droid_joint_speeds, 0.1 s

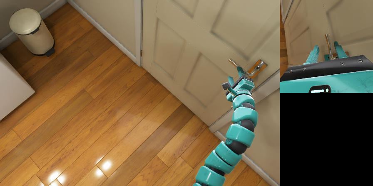R joints 42 11 -16 21 3 -21 -102, 819 -436 1049, 90 -10 -43, 37 -37 85, 50. Torso joints 773. Camera 382 -28 2007, 35 0 -94, 0 -100 0

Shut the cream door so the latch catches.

[-0.20, -0.11, 0.00, 0.25, -0.14, -0.21, 0.06, 0.18, 0.001]
